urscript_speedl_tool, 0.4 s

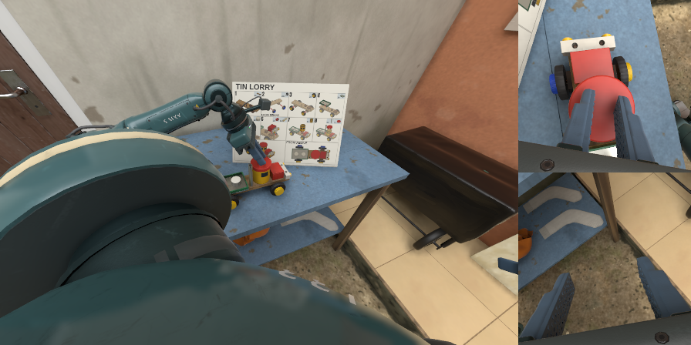R 490 340 105, 5 77 64, 100 1 -9, 62. L 6 329 404, 49 87 -2, -2 -1 -100, 20. Base. Head 50 44. Camera 465, 0 69 72, 100 0 0

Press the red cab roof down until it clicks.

speedl(in_tool([0.000, 0.000, 0.000, 0.00, 0.00, 0.00]), a=5) # right
rq_move(111) # right
speedl(in_tool([0.019, -0.006, -0.098, 0.00, 0.00, 0.00]), a=5) # left
rq_move(115) # left
set_base([0.000, 0.000, 0.000])
set_head([0.00, 0.00])
